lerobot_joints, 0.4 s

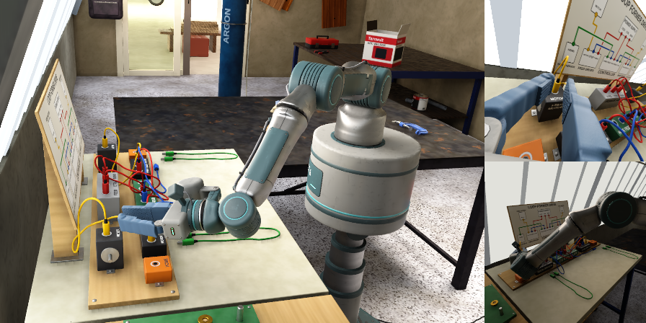R joints -50 75 56 85 -69 124, 717 466 139, 92 -35 -17, -34 -94 9, 20. Torso joints 250. Base. Camera 630 1396 655, -15 -91 -38, -99 13 7
{"j1.pos": -50.4, "j2.pos": 74.6, "j3.pos": 55.5, "j4.pos": 85.5, "j5.pos": -69.2, "j6.pos": 124.2, "grip.pos": 22, "t1.pos": 250.4, "forward.pos": 0.0, "left.pos": 0.0, "turn_left.pos": 0.0}

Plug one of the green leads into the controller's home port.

{"j1.pos": -51.7, "j2.pos": 63.4, "j3.pos": 77.3, "j4.pos": 77.2, "j5.pos": -66.7, "j6.pos": 133.5, "grip.pos": 22, "t1.pos": 250.4, "forward.pos": -0.1, "left.pos": 0.0, "turn_left.pos": 0.0}
